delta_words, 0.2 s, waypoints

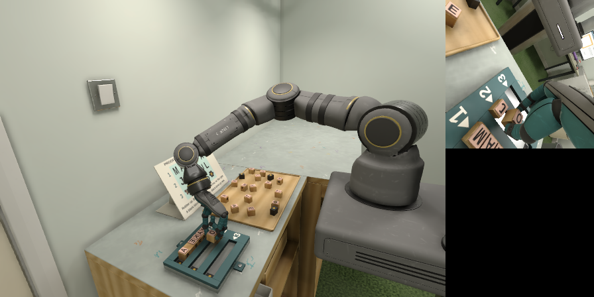R -56 402 508, -22 96 -15, 86 12 -49, 10, tips 13 23 104, 13 55 105, 6 37 54. Base. Camera 452, -2 31 95, 100 7 0

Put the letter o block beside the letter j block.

R right 1 down 4 away 1 cw 1 close 10t501511497i501489497m500500500 B500500500
